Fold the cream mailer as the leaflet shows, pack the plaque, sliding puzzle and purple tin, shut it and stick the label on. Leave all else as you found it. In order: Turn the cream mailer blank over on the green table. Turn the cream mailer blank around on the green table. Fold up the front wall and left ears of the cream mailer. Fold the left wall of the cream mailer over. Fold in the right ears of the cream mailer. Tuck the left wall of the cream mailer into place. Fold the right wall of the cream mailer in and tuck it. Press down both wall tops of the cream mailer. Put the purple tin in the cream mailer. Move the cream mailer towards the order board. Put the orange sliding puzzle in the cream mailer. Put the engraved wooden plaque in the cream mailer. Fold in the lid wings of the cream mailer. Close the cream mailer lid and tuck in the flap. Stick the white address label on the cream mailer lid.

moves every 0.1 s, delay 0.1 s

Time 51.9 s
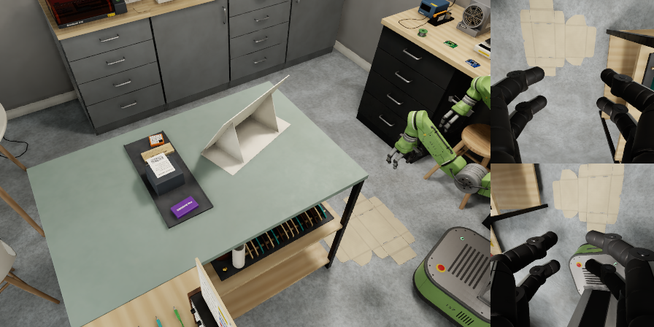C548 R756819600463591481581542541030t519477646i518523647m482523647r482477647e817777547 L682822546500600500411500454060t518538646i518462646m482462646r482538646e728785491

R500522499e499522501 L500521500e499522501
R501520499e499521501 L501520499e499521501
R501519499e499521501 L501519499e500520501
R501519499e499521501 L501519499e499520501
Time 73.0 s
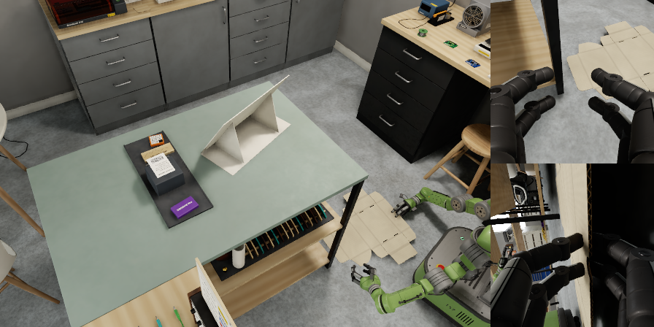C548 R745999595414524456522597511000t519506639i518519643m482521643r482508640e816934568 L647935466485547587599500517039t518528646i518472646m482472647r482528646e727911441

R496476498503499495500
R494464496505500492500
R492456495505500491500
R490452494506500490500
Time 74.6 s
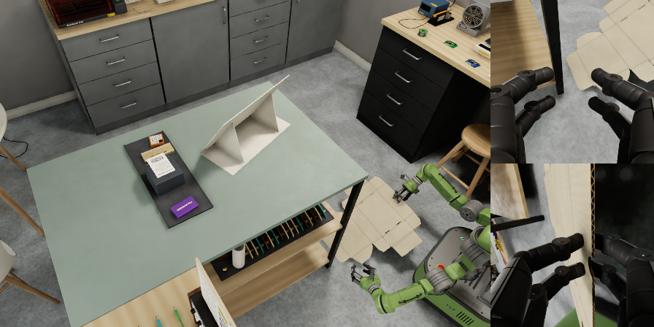C548 R730953587436569467562572531000t519506639i518519643m482521644r482508640e814920545 L647935466485547587599500517039t518528646i518472646m482472647r482528646e727911441

hold
R501498500 L501497500
R501495500 L501494500
R500490500e501479499 L500490500e499491500
R500486500e501474499 L500486500e499485500
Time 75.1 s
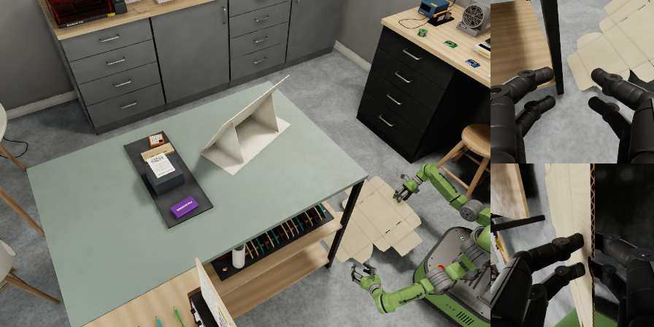C548 R731951587436569467562572531000t519506639i518519643m482521644r482508640e814920545 L647933466485547587599500517039t518528646i518472646m482472647r482528646e727911441

R500482500e500477499 L500482500e500481500
R501482500e500481500 L501481500e500481500
R501476500e500477500 L501476500e500477500
R501473500e500475500 L501473500e500475500
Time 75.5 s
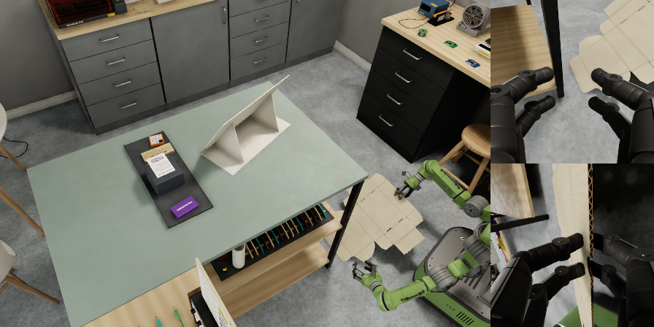C548 R730944587436569467562572531000t519506639i518519643m482521644r482508640e814910545 L647926466485547587599500517039t518528646i518472646m482472647r482528646e727904441

R500470500e500474500 L500470500e499473500
R500471500e499474500 L500471500e499474500
R500473500r500520484e500475500 L501473500e499475500
R501475500e500476500 L501474500e500476500
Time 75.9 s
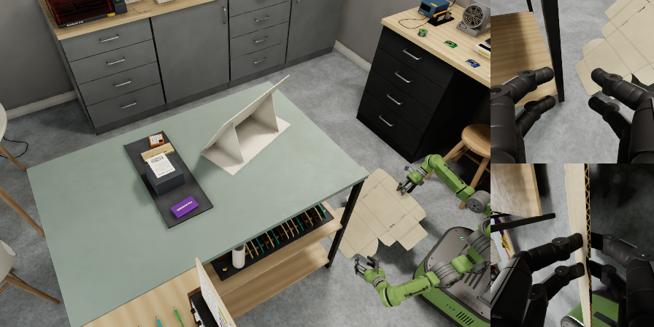C548 R730932587436570467562572531000t519506640i518519643m482521644r482508640e814899545 L647914466485547587599500517039t518528646i518472646m482472647r482528646e727893441

R501476500e500477500 L501475500e499477500
R501476500e500477500 L500476500e499477500
R500476500e500477500 L500476500e499477500
R500476500e500477500 L501476500e500477500
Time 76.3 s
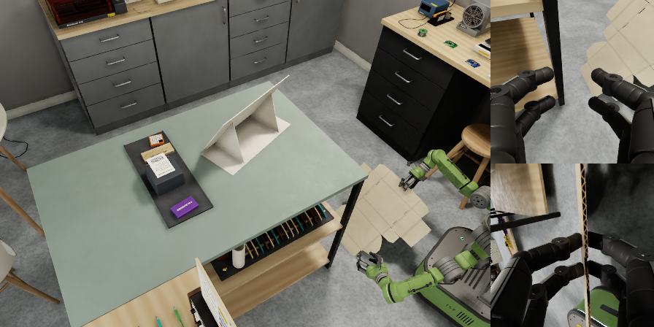C548 R731922587436570467562572531000t519505640i518519643m482521644r482508640e814889545 L647904466485547587599500517039t518528646i518472646m482472647r482528646e727883441

R500478500e500478500 L501477500e500478500
R501477500e500478500 L501477500e500478500
R501477500e500478500 L500478500e499478500
R501476500e500478500 L501477500e499477500
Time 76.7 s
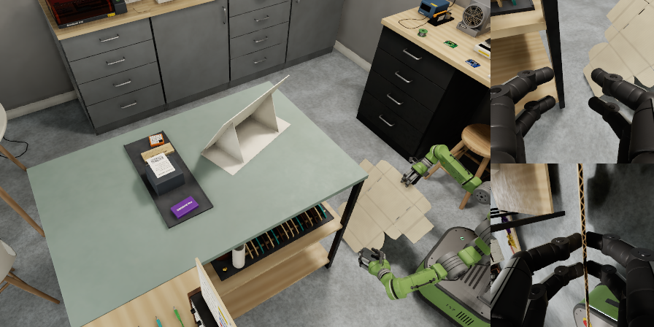C548 R730912587436570467562572531000t519505640i518519643m482521644r482508640e814880545 L647895466485547587599500517039t518528646i518472646m482472647r482528646e727873441

R500478500e500478500 L501477500e500478500
R500477500e500478500 L501476500e500478500
R501477500e500478500 L501477500e499478500
R501476500e500478500 L501477500e499478500
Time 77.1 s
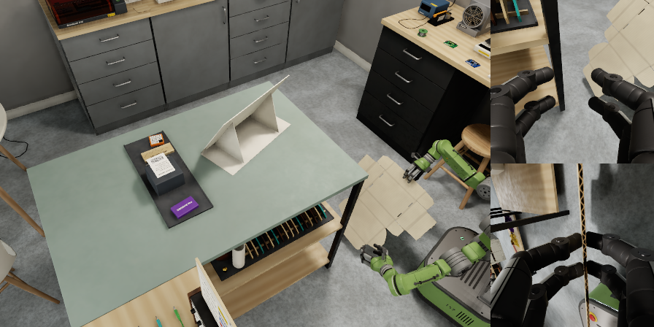C548 R730903587436570467562572531000t519505640i518519643m482521644r482508640e814870545 L647885467485547587599500517039t518528646i518472646m482472647r482528646e727864441

R501478500e500479500 L501478500e499479500
R501479500e500480500 L500479500e499479500
R501479500e500479500 L500478500e499479500
R500477500e500478500 L501477500e499478500
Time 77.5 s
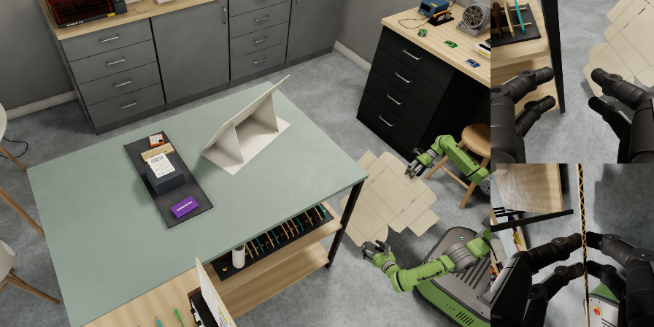C548 R731894587436570467562572531000t519505640i518519643m482521644r482508640e814861545 L647876467485547587599500517039t518528646i518472646m482472647r482528646e727855441

R500477500e500478500 L501477499e500478500
R501478500e500479500 L501478499e500479500
R501479500e500480500 L501478500e499480500
R501479500t500511492r500521484e500480500 L501479500e500480500
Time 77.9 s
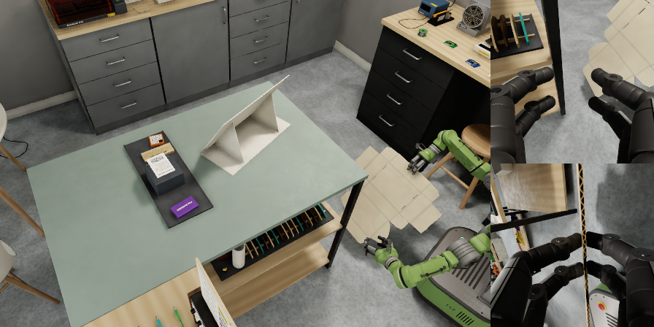C548 R730885587436570467562572531000t519505640i518519643m482521644r482508640e814852545 L647867466485547587599500517039t518528646i518472646m482472647r482528646e727846441

R501480499e500480500 L501480500e499480500
R501480499e500480500 L501480500e499480500
R501479500e500480500 L501478500e499480500
R500478500e499480501 L501478500e499480500
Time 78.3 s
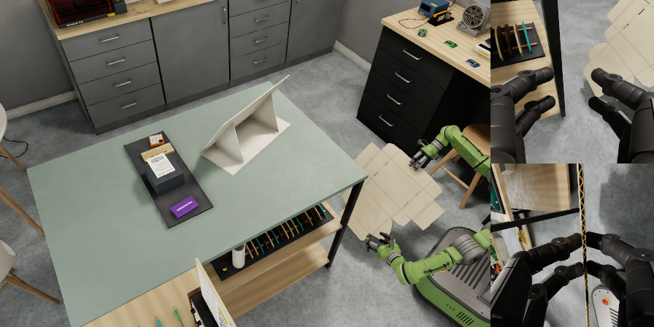C548 R730877587436570467562572531000t518505640i518519643m482521644r482508640e814844545 L647859466485547587599500517039t518528646i518472646m482472647r482528646e727838441

R500479500e500481501 L501479500e499480500
R501480500e500481500 L501480500e499481500
R501482500e500482500 L501482500e499482500
R501486500e500484500 L501486500e500484500
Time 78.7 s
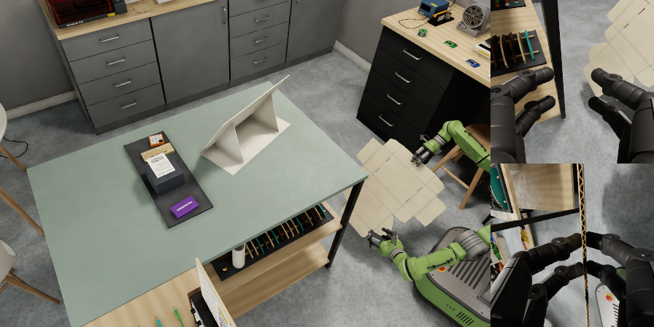C548 R730869587436570467562572531000t518505640i518519643m482521644r482508640e814836545 L647851466485547587599500517039t518528646i518472646m482472647r482528646e727829441

R501490500e500487500 L501489500e500487500
R501493500e500492500 L501493500e499492500
hold
hold
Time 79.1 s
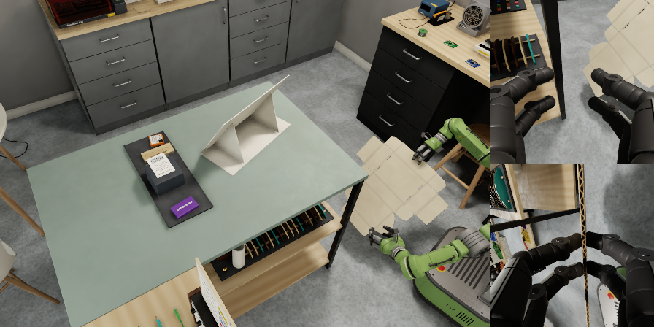C548 R730865587436570467562572531000t518505640i518519643m482521644r482508640e814830545 L647847466485547587599500517039t518528646i518472646m482472647r482528646e727824441

hold
R501497500e500499500 L501497500e500498500
R501495500e500496500 L501494500e500495500
R501491500e500492500 L501490500e499492500
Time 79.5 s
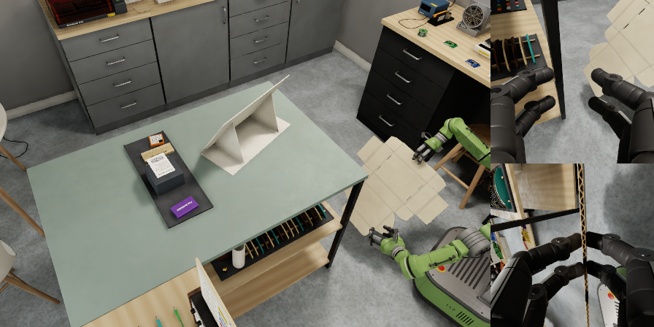C548 R730865587436570467562572531000t518505640i518519643m482521644r482508640e814830545 L647847466485547587599500517039t518528646i518472646m482472647r482528646e727824441

R501487500e500488500 L501487500e500488500
R501483500e500485500 L501483500e499485500
R501480500e500483501 L501480500e499483500
R501478500e500482501 L501477500e499482500
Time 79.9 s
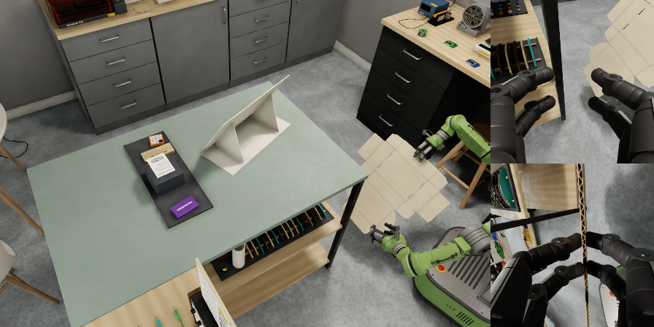C548 R730859587436570467562572531000t518505640i518519643m482521644r482508640e814825545 L647841467485547587599500517039t518528646i518472646m482472647r482528646e728819441

R501478500e500481501 L501478500e499481500
R501479500e500481500 L501480500e499481500
R501481500i500479491e500481500 L501481500e499482500
R501481500e500482500 L501481500e499482500
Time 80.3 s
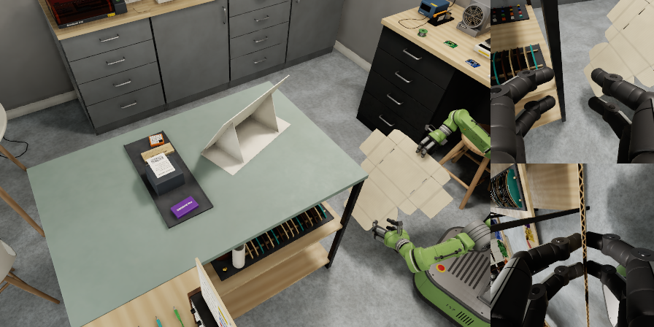C548 R730851587436570467562572531000t518505640i518519643m482521644r482508640e814818545 L647833467485547587599500517039t518528646i518472646m482472647r482528646e727811441

R501481500e500482500 L501481499e499482500
R501481500e500482500 L501481499e499482500
R501482500e500482500 L501481500e499482500
R501481500e500482500 L501481500e500482500
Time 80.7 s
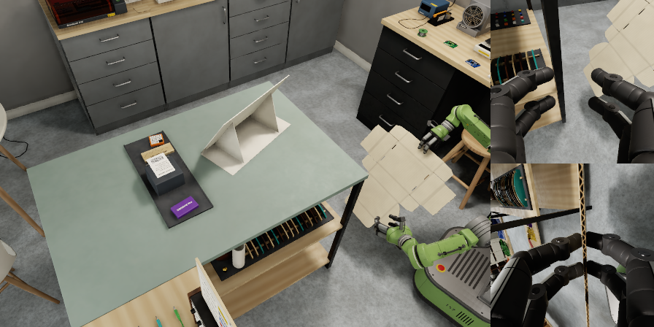C548 R730843587436570467562572531000t518505640i518519643m482521644r482508640e814810545 L647825466485547587599500517039t518528646i518472646m482472647r482528646e727804441

R501481500e500482500 L501481500e500482500
R501480500e500482500 L501480500e499482500
R501482500e500483500 L501481500e499482500
R501481500e500483500 L501481500e499482500
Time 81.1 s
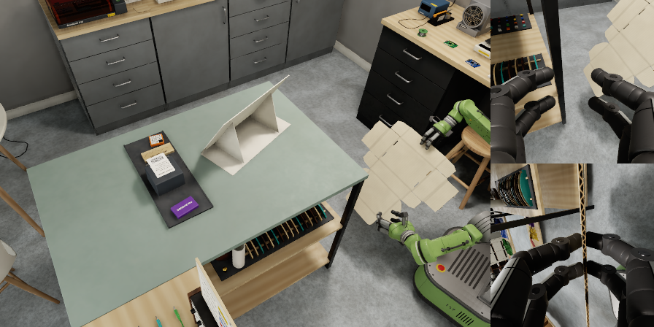C548 R730835587436570467562572531000t518505640i518519643m482521644r482508640e814802545 L647817466485547587599500517039t518528646i518472646m482472647r482528646e727796441

R501482500e500483500 L501482500e500483500
R501482500e500483500 L501482500e500483500
R501483499e500484500 L501483500e500484500
R501483500e500484500 L501483500e500484500
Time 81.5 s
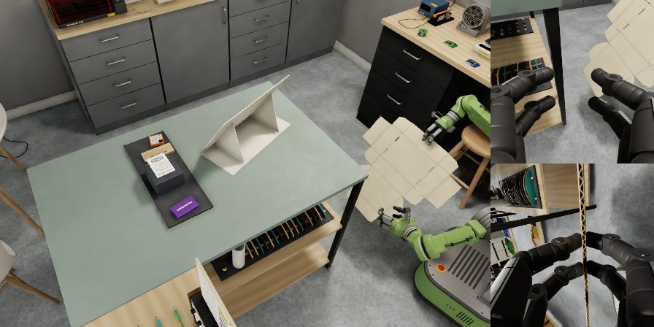C548 R730828587436570467562572531000t518505640i518519643m482521644r482508640e814795545 L647810466485547587599500517039t518528646i518472646m482472647r482528646e727789441

R501483500e500484501 L501483500e500484500
R501483500e500484501 L502483500e500484500
R501483500e500484500 L502483500e500484500
R501483500e500484500 L501483500e499484500
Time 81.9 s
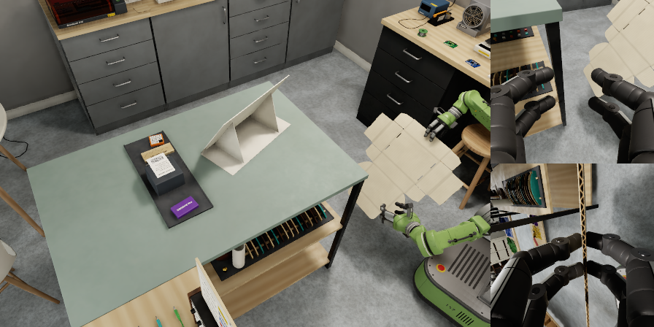C548 R730822587436570467562572531000t518505640i518519643m482521644r482508640e814788545 L647804467485547587599500517039t518528646i518472646m482472647r482528646e727782441

R501483500e500484500 L501483500e499484500
R501483500e500484500 L501483500e499484500
R501483500e500484500 L501483499e499484500
R501483500e500484500 L501483499e499484500
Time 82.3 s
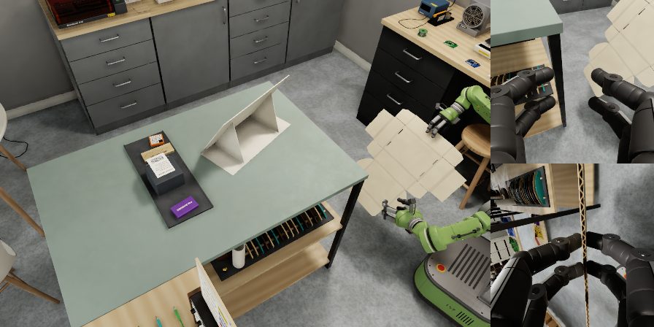C548 R730815587436570467562572531000t518505640i518519643m482521644r482508640e814782545 L647797467485547587599500517039t518528646i518472646m482472647r482528646e727775441

R501483499r500522483e500485500 L502483500e500484500
R501484499e500485500 L502483500e500484500
R501484500e500485500 L501484500e500484500
R501483500e500484501 L501482500e499484500
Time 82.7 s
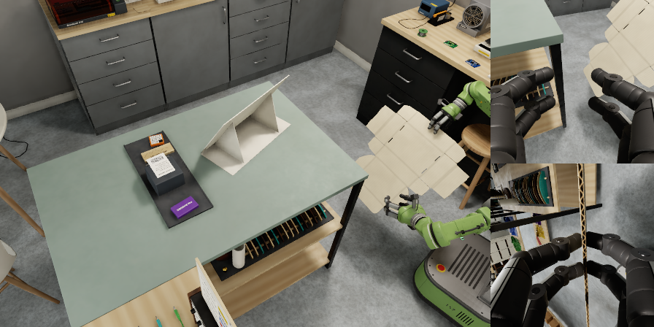C548 R730808587436570467562572531000t518505640i518519643m482521644r482508640e814775545 L647790466485547587599500517039t518528646i518472646m482472647r482528646e727769441

R501483500e500484501 L501483500e499485500
R502484500e500484500 L501484500e499485500
R502483500e500484500 L501483500e499484500
R501483500e500484500 L502483500e500484500
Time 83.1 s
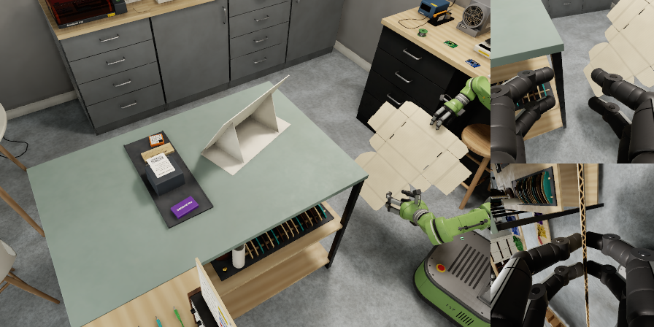C548 R730802587436570467562572531000t518505640i518519643m482521644r482508640e814768545 L647784466485547587599500517039t518528646i518472646m482472647r482528646e727762441

R501484500e500485501 L502483500e500484500
R501484500e500485501 L501484500e499485500
R501483500e500485501 L501484500e499485500
R501484500e500485500 L501484500e499485500
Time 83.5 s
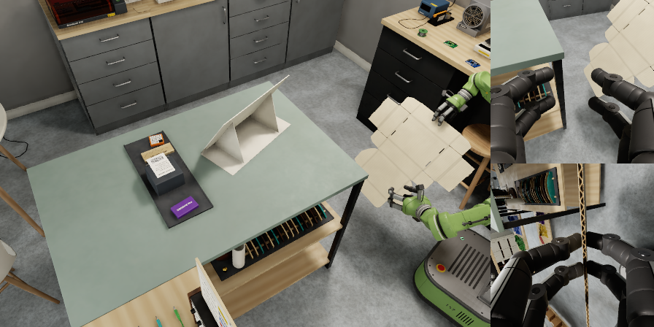C548 R730795587436570467562572531000t518505640i518519643m482521644r482508640e814762545 L647777467485547587599500517039t518528646i518472646m482472647r482528646e727755441

R501485500e500485500 L502484500e500485500
R502485500e500485500 L502484500e499485500
R502484500e500485500 L501485499e500485500
R501484500e500485500 L501484499e499485500
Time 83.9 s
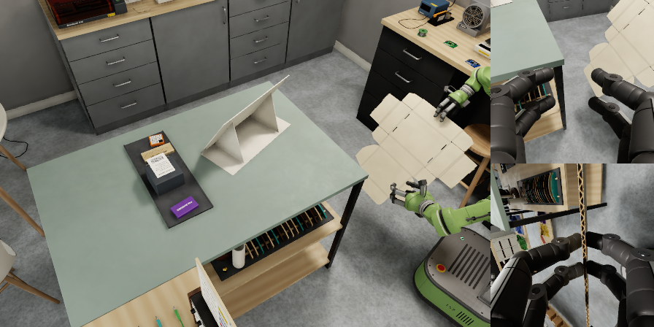C548 R730789587436570467562572531000t518505640i518519643m482521644r482508640e814755545 L647771467485547587599500517039t518528646i518472646m482472647r482528646e727749441

R501484500e500485500 L501484500e499485500
R501484500e500485500 L502484500e500485501
R502485500e500486500 L502485500e500485501
R501488500e500487500 L501488500e500487500
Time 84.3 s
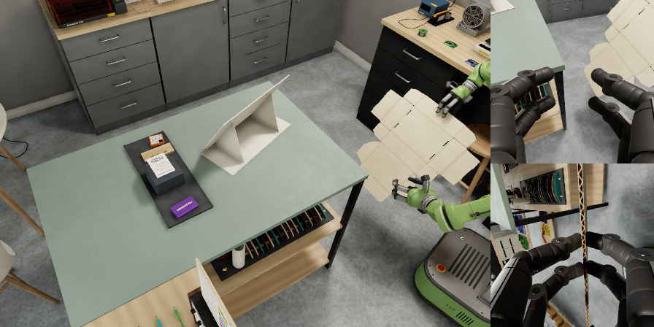C548 R730782587436570467562572531000t518505640i518519643m482521644r482508640e814749545 L647765466485547587599500517039t518528646i518472646m482472647r482528646e727743441

R501492499e500490499 L501492500e500490500
hold
hold
Re500500500 Le500500500
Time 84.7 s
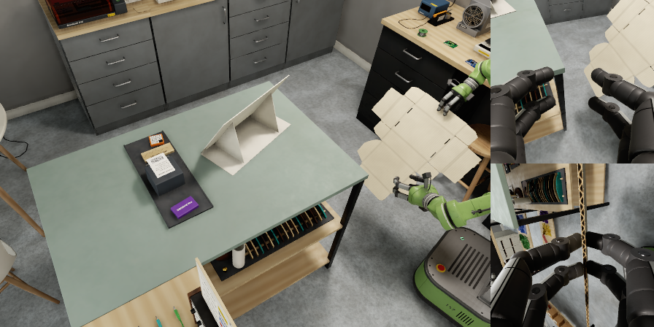C548 R730780587436570467562572531000t518505640i518519643m482521644r482508640e815745545 L647762466485547587599500517039t518528646i518472646m482472647r482528646e727738441

hold
hold
R500495503504493503500
R499490505509485505500
R497485507513479507500
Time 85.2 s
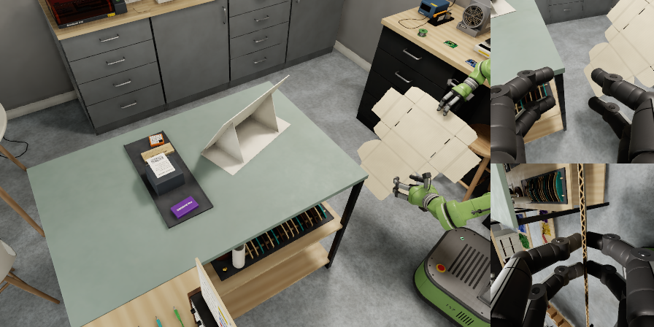C548 R730780587436570467560572535000t518505640i518519643m482521644r482508640e814745546 L647762466485547587599500517039t518528646i518472646m482472647r482528646e727738441

R495484508515475508500
R494481509517473509500
R495481509517472509500
R495481508517472509500t500512491i500480492m500475489r500522482
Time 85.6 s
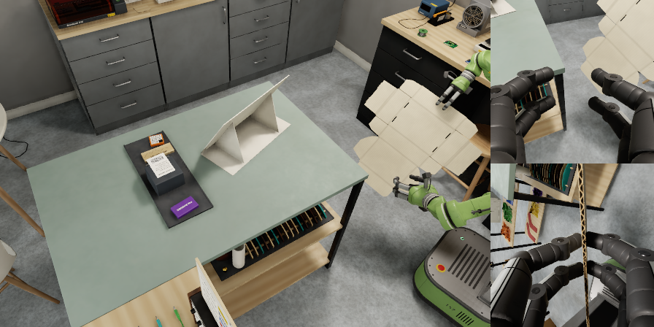C548 R728773591442571461535566567000t518505640i518519643m482521643r482508640e809741553 L647762467485547587599500517039t518528646i518472646m482472647r482528646e727738441

R495479508518473509500
R495474506518474511500
R494468503518475512500
R493462501519476513500i500479491
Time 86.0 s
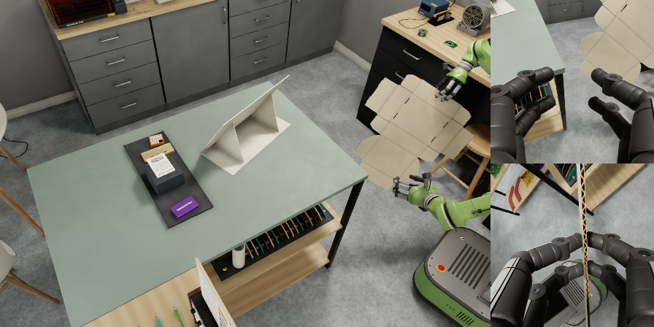C548 R725765594449575458497547588000t518505640i518519643m482521643r482508640e803736560 L647762466485547587599500517039t518528646i518472646m482472647r482528646e728738441

R493458500520476513500e489487505
R493456498520476514500e489486505
R492455497519476514500r500521483e489484505
R491452495518476514500t500511492e489479506
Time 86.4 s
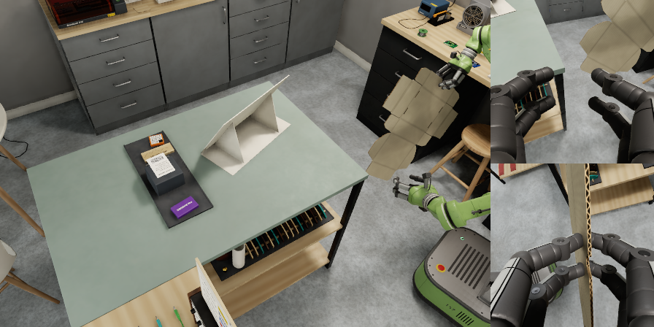C548 R722749594449578463459516590000t518506640i518519643m482521643r482509639e799730562 L647762466485547587599500517039t518528646i518472646m482472647r482528646e728739441

R491451492517475514500e487477507
R490448489516474514500r500521484
R489447487516474514500
R488447485516474513500
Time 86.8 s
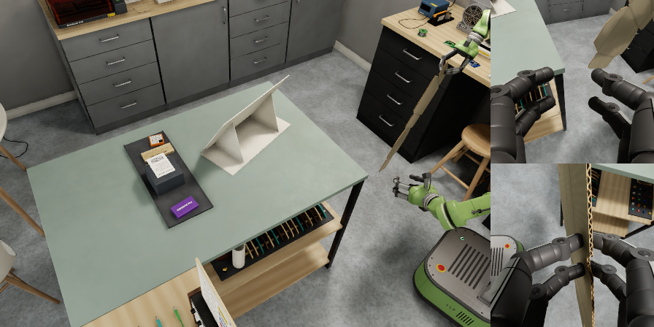C548 R717728591448577464429484568000t518506639i518519643m482521644r482508639e794720564 L647762466485547587599500517039t518528646i518472646m482472647r482528646e728738441

R488448483515475513500
R485450480514476513500m500474488
R483452476513477513500
R481453472512477513500
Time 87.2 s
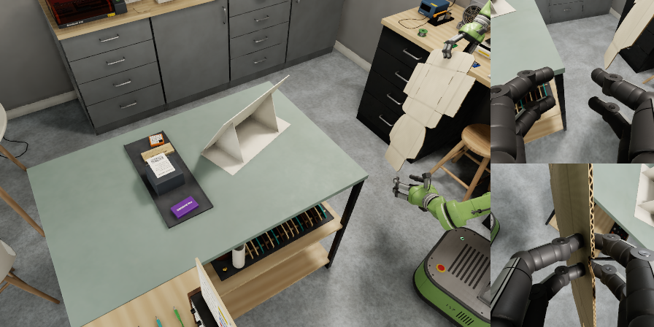C548 R711707585448576462415458532000t518506639i518519643m482521644r482508639e788706565 L647762466485547587599500517039t518528646i518472646m482472647r482528646e728738441

R481455471511478512500
R483462475510482511500
R488470480508486509500
R495483489e496485496 Le499501500
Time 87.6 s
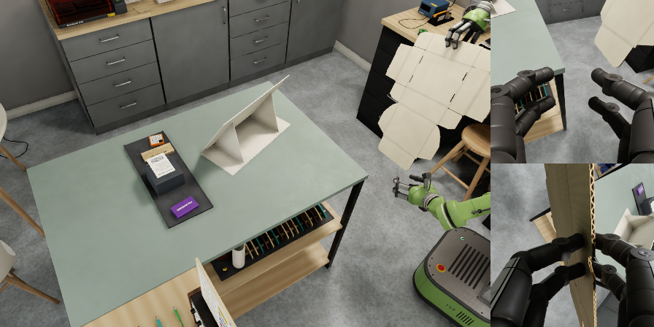C548 R702689573448575459419442497000t518506639i518519643m482521644r482508640e780694563 L647762466485547587599500517039t518528646i518472646m482472647r482528646e728738441

R500493497501498502500t500510493
hold
hold
hold
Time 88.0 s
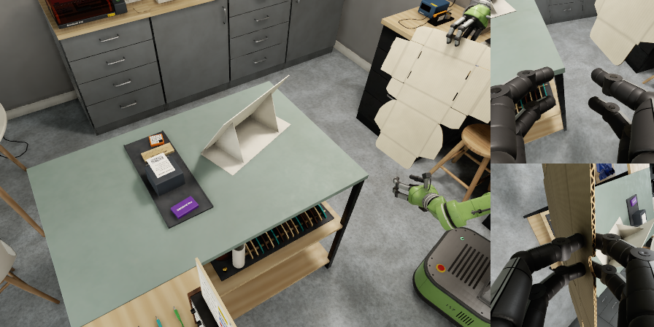C548 R700685571448575459422439489000t518506639i518519643m482521644r482508640e779690562 L647762466485547587599500517039t518528646i518472646m482472647r482528646e728738441

hold
R503499499
R504499499
L502498500
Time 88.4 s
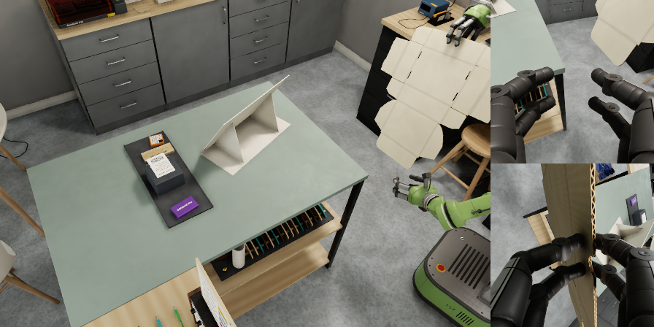C548 R700685571448574459422439490000t518506639i518519643m482521644r482508640e779690562 L647762466485547587599500517039t518528646i518472646m482472647r482528646e728738441

Ri500478491
hold
hold
R499498496501496503500
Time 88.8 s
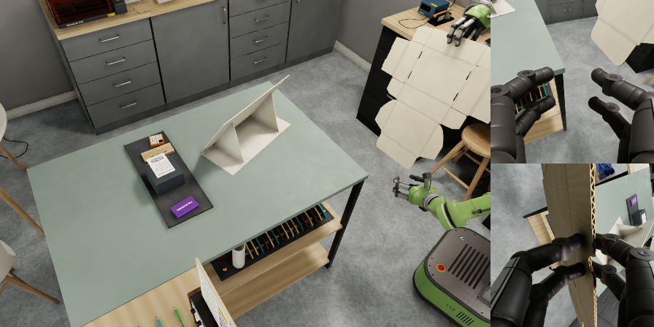C548 R700685571447574459422439490000t518506639i518519644m482521644r482508640e779690562 L647762466485547587599500517039t518528646i518472646m482472647r482528646e728738441

R495496491502492506500e495501499 Le499501500
R491495486503490509500e492503498
R488494482504488510500e491504497
R485497479504487511500e489505496
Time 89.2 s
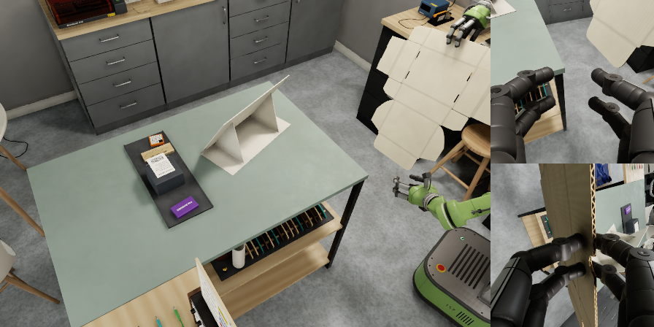C548 R698684567446572456427434481000t518506639i518519644m482521644r482508640e778691561 L647762466485547587599500517039t518528646i518472646m482472647r482528646e728739441

R483499476504487511500e487508495
R481504474503488510500i499478490e483514494 Le499497500
R480505473503488510500
R482506476503490509500t500509494m499473487
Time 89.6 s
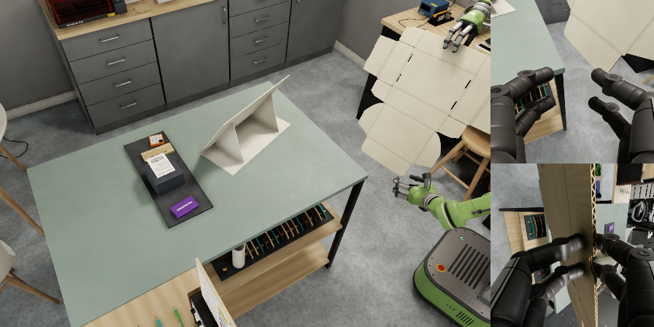C548 R689684557445567450442427464000t518506639i518519644m482521644r482508640e772694559 L647762466485547587599500517039t518528646i518472646m482472647r482528646e728739441

R487505481502492507500
R494501489501496504500
R500499497500499502500
hold
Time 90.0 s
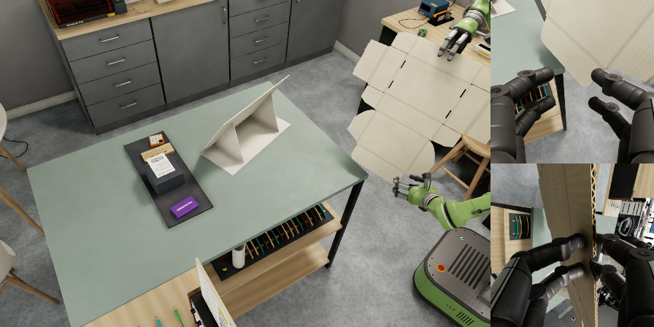C548 R682686550446565446454424455000t518506639i518519644m482521644r482508640e767697556 L647762466485547587599500517039t518528646i518472646m482472647r482528646e728738441

hold
Ri499478490
Ri499478490r499521484
Ri499478490m499473487 B500503499
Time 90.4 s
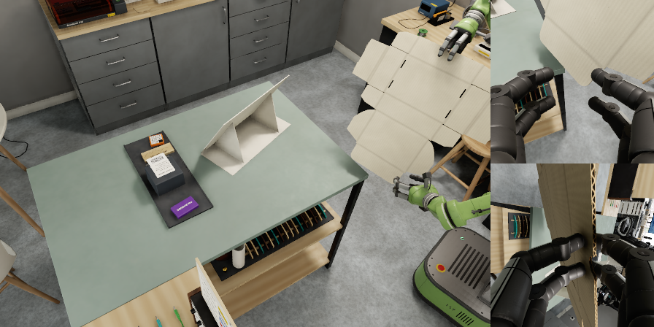C548 R683686550445564446454423455000t518506639i518519644m482521644r482508640e768698556 L647762466485547587599500517039t518528646i518472646m482472647r482528646e728738441

Ri499478490m499473487 B501508498
Ri499478490m499473487 B501514497
R500500498i499478490m499473487 B501519496
Ri499478490m499473487 B502525494
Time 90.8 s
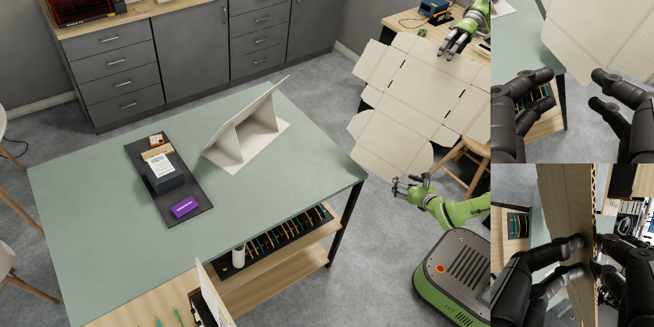C548 R681686549445564447454423455000t518506639i518519644m482521644r482508640e766698555 L645762466486547587599500516039t518528646i518472646m482472647r482528646e725738439

Ri499478490m499473487 B503530493
Ri499478490m499473487 B503535492
Ri499478490m499473487 B503539491
Ri499478490m499473487r499520485 B504544489
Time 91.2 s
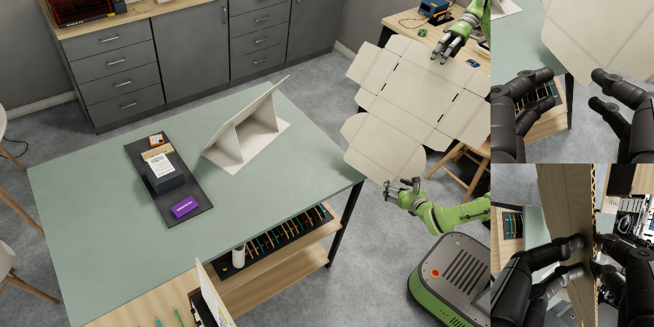C548 R673686543444564448453423456000t518506639i518519644m482521644r482508640e758698548 L635762461487547587599500514039t518528646i518472646m482472647r482528646e715738433

Ri499478490m499473487 B504548488
Rm499473487 B504551488
Rm499473487r499520485 B504554487
Rm499473487r499520485 B505557486
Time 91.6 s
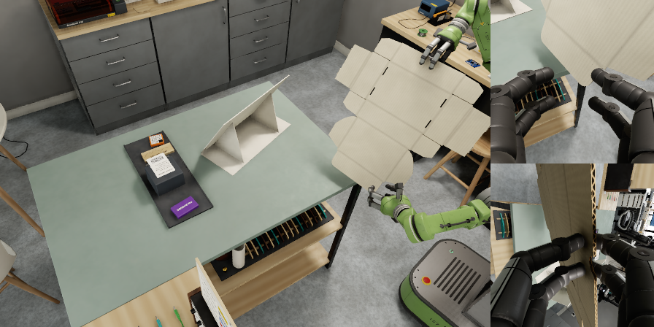C548 R660686535442564450452423458000t518506639i518519644m482521644r482508640e745698537 L620762454490547588599500511039t518528646i518472646m482472647r482528646e699738424

Rm499473487r499520485 B505560486
Rm499473487r499520485 B506562486
Rm499473487r499520485 B506562485
Rt501509495m499473487r499520485 B506563485
